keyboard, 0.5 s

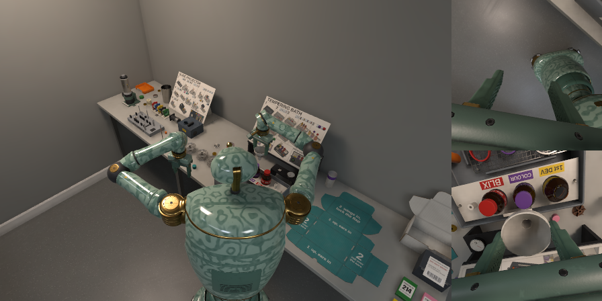R 195 973 1129, 1 100 0, -74 1 68, 64. L -216 979 960, 1 100 -1, 92 -1 -39, 68. Base. Camera 2008, 0 65 76, 100 0 0

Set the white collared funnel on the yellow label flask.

R> a74 f4 w8 e1 x10
